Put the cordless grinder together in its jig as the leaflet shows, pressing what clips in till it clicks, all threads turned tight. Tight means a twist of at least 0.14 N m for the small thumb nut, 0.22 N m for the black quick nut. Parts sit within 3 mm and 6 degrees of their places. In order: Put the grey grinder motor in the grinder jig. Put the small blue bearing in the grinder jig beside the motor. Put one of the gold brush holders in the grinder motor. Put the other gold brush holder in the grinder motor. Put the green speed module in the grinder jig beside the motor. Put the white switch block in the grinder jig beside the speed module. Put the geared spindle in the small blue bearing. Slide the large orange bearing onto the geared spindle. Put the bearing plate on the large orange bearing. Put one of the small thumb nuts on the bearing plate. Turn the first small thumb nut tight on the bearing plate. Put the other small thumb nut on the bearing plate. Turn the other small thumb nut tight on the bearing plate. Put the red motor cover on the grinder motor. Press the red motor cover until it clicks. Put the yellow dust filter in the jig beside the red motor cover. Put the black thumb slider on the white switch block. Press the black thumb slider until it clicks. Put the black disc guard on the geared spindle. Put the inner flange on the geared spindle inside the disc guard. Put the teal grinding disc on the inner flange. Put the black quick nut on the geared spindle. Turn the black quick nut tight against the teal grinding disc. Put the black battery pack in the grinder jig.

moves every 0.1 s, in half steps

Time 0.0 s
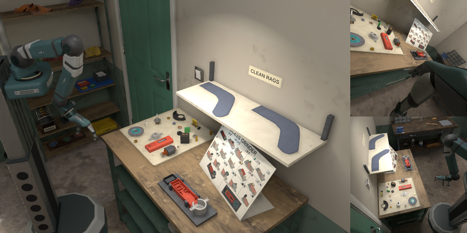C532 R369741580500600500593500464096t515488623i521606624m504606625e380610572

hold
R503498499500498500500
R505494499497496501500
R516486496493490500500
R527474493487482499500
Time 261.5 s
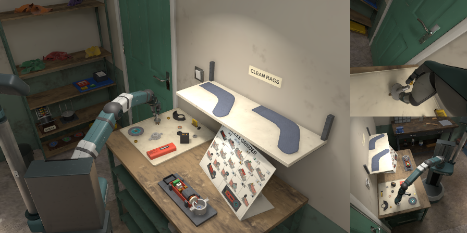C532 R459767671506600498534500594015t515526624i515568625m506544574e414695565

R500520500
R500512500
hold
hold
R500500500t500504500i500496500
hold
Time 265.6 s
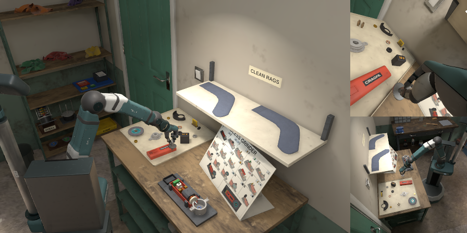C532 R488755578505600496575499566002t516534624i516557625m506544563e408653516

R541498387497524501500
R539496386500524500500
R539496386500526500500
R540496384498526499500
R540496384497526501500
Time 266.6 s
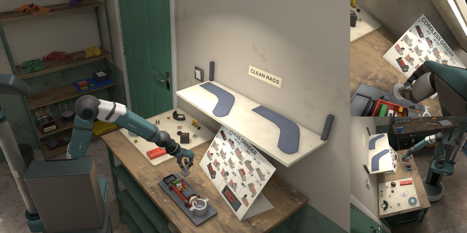C532 R506754522502600494596500527002t516534624i516557625m506544563e407650501

R538496383500526500500
R540496384498526499500
R538496383498524499500
R538498383497524501500
R536504391500522500500
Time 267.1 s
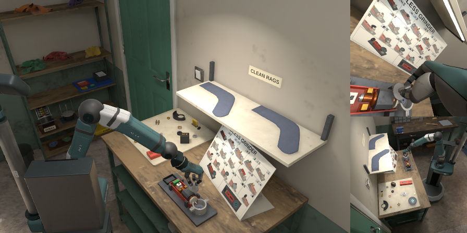C532 R513753497500600494600500508002t516534624i516557625m506544563e412651495

R533512403500520500500
R523526432498512499500
R511538462498506499500
R503536483
R501522494
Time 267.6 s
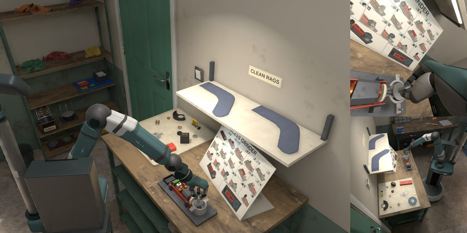C532 R518760483499600493600500497002t516534624i516557625m506544563e419655491

R499510497
hold
hold
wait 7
R502498501499500497500
R503498502499500495500
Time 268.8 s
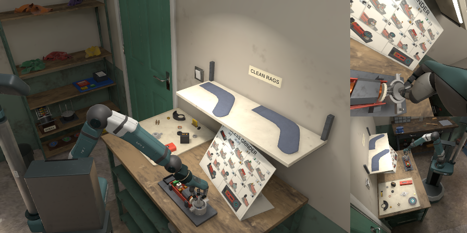C532 R518761482501600493600499498002t516534624i516557625m506544563e420655491

R503498502499498495500
hold
R503500499499500497500
hold
R500502500
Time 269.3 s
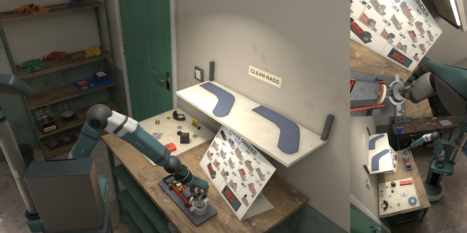C532 R519762482504600492600496498002t516534624i516557625m506544563e420655491

R500504500
hold
R500502500
hold
hold
Rt503512497m500501500
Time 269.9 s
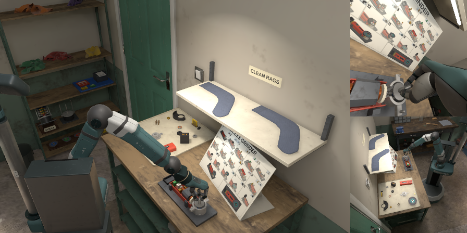C532 R519762483504600492600496498002t516534624i516557625m506544563e420655491

Rt503515495i502485494
R500500500t503525490i504476489
R500504500t504530487i506471485
R500506500
R500506500t503529487i506471485
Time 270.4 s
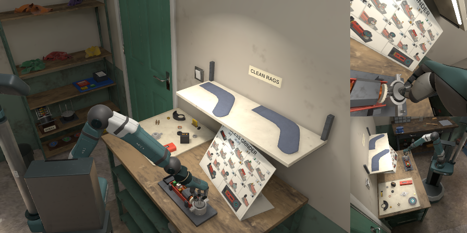C532 R519763482504600492600496498001t517535624i516557625m506545563e421656491

R500504500
R500504500
R499508502
R499516502
R500522500
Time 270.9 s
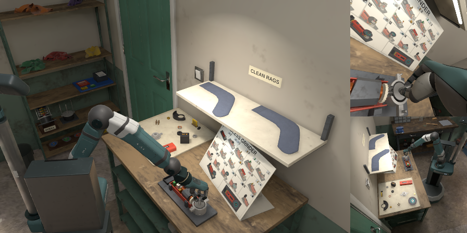C532 R519764483504600492600496498001t517535624i516557625m506545563e421656491

R500526500
R500528500
R499530502
hold
hold
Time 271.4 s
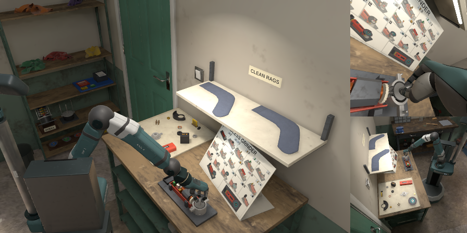C532 R519765483505600492600495498001t517535623i516557625m506545563e422656491

hold
R500522500
R498518499
R497508501
R497500501
R500496500
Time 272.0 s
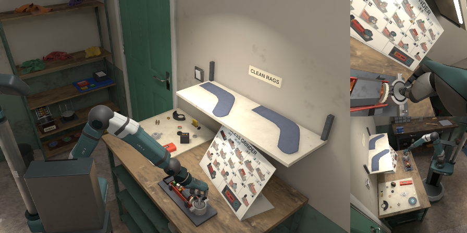C532 R519764483504600492600496498001t517535624i516557625m506545563e421656491

R500494500
R500492500
hold
Rt501529487
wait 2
R500496500
hold
R500498500
Rt501523491i504477490
Rt500508498i501492498
Rt500499500i500501500
R499500502t500497500i499503500
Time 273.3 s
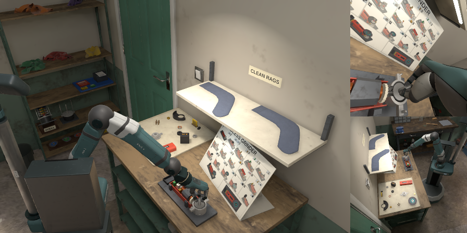C532 R519764483504600492600496498004t517532624i516558626m506545563e421656491

Rt500496499i499505499
hold
Rm500500501
Rt499499501i500502501m500498504
R500500500i500502501m500497505
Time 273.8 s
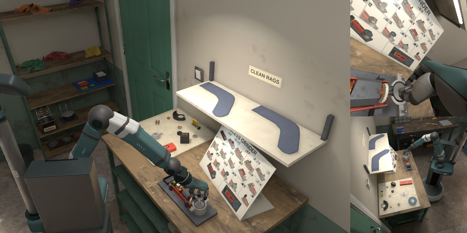C532 R519764483504600492600496498010t517529624i515563625m507544565e421656491

R500498500t498500501m500500505
R500494500m500500504
R500488500
R500484500m500500502
R500486500m500500502
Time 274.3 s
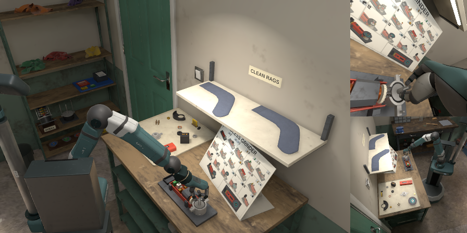C532 R519762483504600492600496498010t515529625i515564626m507543570e420655491

R500490500m500500502
Rm500500502
R500498500m500500502
Rm500500502
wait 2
R500492500
R500482500
